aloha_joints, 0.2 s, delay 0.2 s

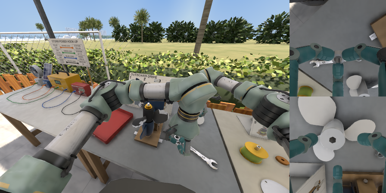R joints 99 29 -96 55 -120 113 30, 639 -275 126, 0 0 -100, -75 66 0, 70, tips 0 -43 145, 37 22 145, -38 22 145. L joints 97 -3 -76 102 -125 127 130, 353 -100 178, 0 0 -100, 37 93 0, 14, tips 0 16 132, 14 -7 132, -13 -7 132. Torso joints 256. Base. Camera 116 7 535, 85 9 -52, 10 -100 0
[1.700, -0.053, -1.325, 1.784, -2.187, 2.224, 2.273, 0.10, 0.000, 0.016, 0.132, 0.014, -0.007, 0.132, -0.013, -0.007, 0.132, 1.724, 0.507, -1.682, 0.962, -2.091, 1.972, 0.530, 0.49, 0.000, -0.043, 0.145, 0.037, 0.022, 0.145, -0.038, 0.022, 0.145, 0.256, 0.000, 0.000, 0.000]

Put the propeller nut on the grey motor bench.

[1.485, -0.085, -1.489, 1.854, -2.336, 2.075, 2.355, 0.00, 0.000, 0.012, 0.129, 0.006, -0.002, 0.126, -0.004, -0.004, 0.127, 1.725, 0.508, -1.682, 0.963, -2.091, 1.973, 0.530, 0.49, 0.000, -0.043, 0.145, 0.037, 0.021, 0.146, -0.037, 0.021, 0.146, 0.256, 0.000, 0.000, 0.000]
